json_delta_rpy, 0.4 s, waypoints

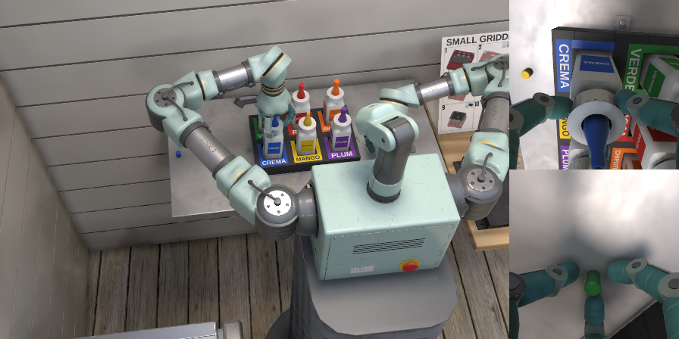R 403 -132 17, 5 1 -100, -11 99 1, 29, tips 0 -23 146, 19 11 146, -19 12 147. L 434 175 156, 0 -1 -100, 83 56 0, 41, tips 0 28 146, 18 -17 145, -30 -12 147. Base. Camera -661 318 1497, 58 -5 -81, -11 -99 -2

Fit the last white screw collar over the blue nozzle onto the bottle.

{"right": {"position": {"x": 0.3, "y": -0.1, "z": -0.1}, "grip": 0.21, "thumb": {"thumb_x": 0.0, "thumb_y": 0.0, "thumb_z": -0.1}, "index": {"index_x": 0.7, "index_y": 0.7, "index_z": -0.1}, "middle": {"middle_x": -0.4, "middle_y": 0.0, "middle_z": -0.3}}, "left": {"position": {"x": -2.0, "y": -1.1, "z": -2.9}, "rotation": {"roll": -0.1, "pitch": 0.2, "yaw": -61.9}, "grip": 0.18, "thumb": {"thumb_x": 1.0, "thumb_y": -27.8, "thumb_z": -14.3}, "index": {"index_x": -23.9, "index_y": 22.5, "index_z": -16.7}, "middle": {"middle_x": 41.9, "middle_y": 17.2, "middle_z": -25.1}}, "base": {"forward": 0.0, "left": 0.1, "turn_left": 0.0}}
